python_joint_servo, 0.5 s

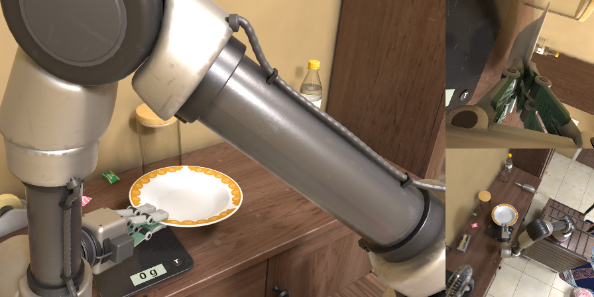R joints 38 46 123 -61 79 80, 426 -517 95, -87 -41 -27, -25 -12 96, 3. Camera 614 39 570, -45 -74 -50, -86 51 1
arm.servo_j([0.658, 0.805, 2.146, -1.063, 1.382, 1.402])
arm.gripper.move(0.003)

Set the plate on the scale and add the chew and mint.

arm.servo_j([0.540, 0.924, 1.845, -0.936, 1.512, 1.266])
arm.gripper.move(0.000)
